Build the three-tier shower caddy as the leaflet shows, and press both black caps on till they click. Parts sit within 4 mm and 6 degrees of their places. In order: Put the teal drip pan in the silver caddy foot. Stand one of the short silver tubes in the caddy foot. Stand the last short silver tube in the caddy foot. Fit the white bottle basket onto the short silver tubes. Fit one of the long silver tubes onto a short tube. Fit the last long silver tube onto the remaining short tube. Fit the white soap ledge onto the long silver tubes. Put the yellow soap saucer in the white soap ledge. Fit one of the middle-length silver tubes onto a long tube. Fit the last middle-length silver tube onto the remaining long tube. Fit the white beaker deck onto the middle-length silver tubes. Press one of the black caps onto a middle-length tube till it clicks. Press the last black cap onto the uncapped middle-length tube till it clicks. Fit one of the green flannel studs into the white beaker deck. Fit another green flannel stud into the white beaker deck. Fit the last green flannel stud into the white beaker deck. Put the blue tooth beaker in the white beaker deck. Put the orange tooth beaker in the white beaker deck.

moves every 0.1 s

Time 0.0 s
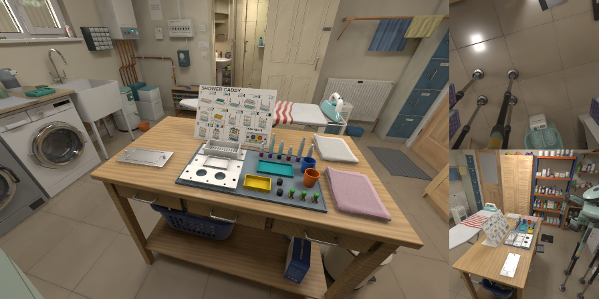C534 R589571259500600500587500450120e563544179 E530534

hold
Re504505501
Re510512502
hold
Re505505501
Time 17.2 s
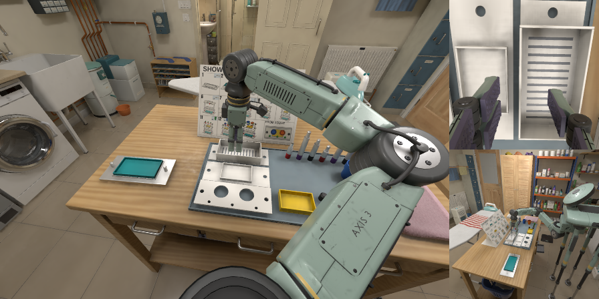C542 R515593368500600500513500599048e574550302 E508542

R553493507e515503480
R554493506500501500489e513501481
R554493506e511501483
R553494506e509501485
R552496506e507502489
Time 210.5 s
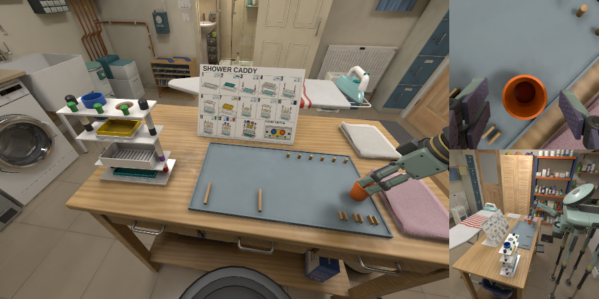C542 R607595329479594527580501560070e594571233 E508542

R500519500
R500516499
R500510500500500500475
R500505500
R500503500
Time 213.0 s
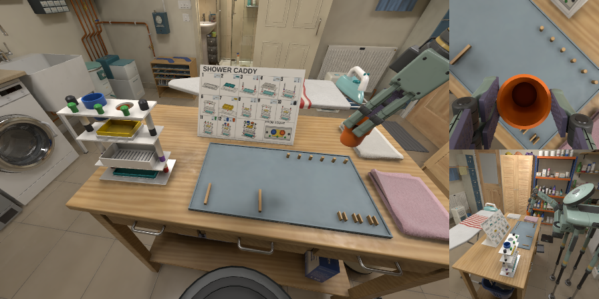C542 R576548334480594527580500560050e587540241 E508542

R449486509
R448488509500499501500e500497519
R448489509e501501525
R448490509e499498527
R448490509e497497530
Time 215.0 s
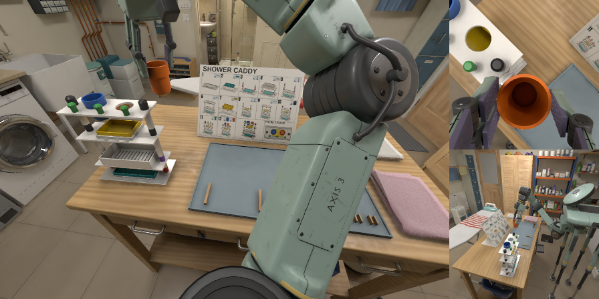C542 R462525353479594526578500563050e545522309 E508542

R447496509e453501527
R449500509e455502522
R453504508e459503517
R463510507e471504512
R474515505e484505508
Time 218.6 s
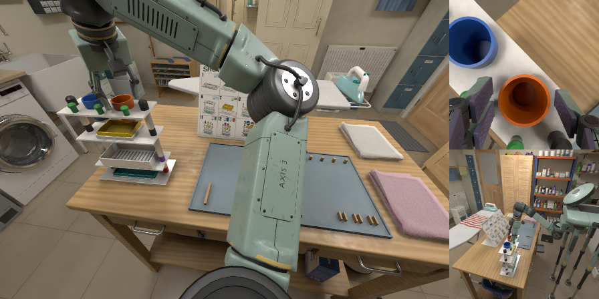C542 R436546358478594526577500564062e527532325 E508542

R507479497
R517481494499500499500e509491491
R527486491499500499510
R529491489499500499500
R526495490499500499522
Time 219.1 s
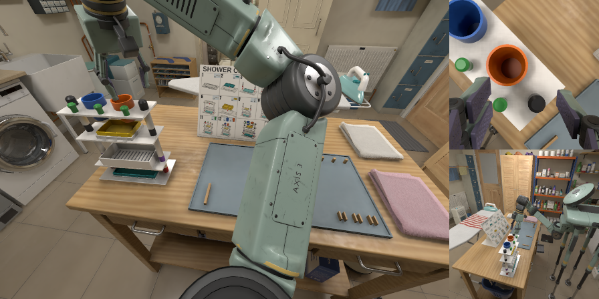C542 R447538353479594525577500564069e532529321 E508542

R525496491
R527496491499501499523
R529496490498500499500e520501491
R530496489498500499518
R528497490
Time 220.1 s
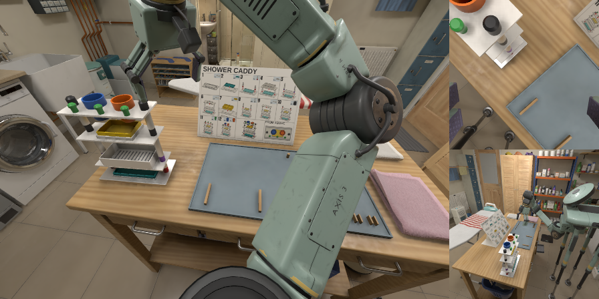C542 R474535343481596523577500564120e553533312 E508542

R525503491498500499500e523497478
R521504492e519500483
R514505495
R506506498
R502504500
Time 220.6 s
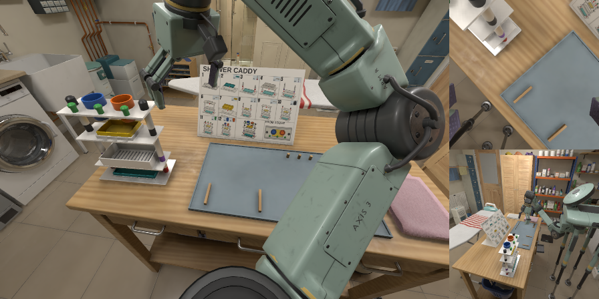C542 R482537340482596521577500564120e561534306 E508542

R501502500
hold
R500501500
hold
hold
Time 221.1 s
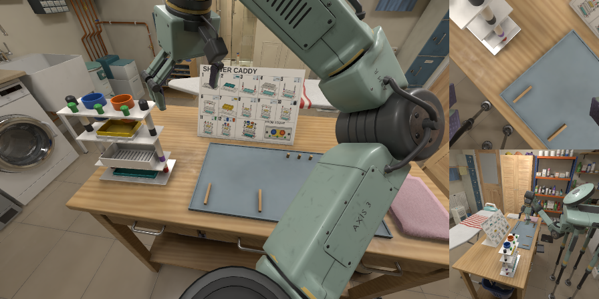C542 R483538341482596521577500564120e561535306 E508542

hold
hold
hold
hold
hold
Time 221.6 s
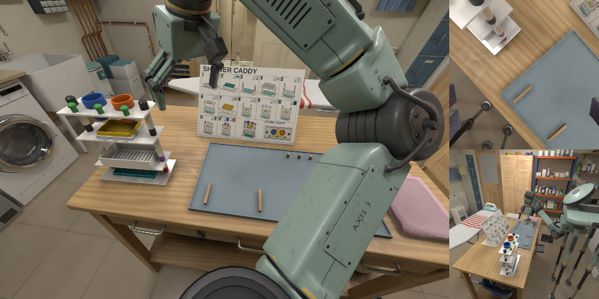C542 R483538341482596521577500564120e561535306 E508542

done
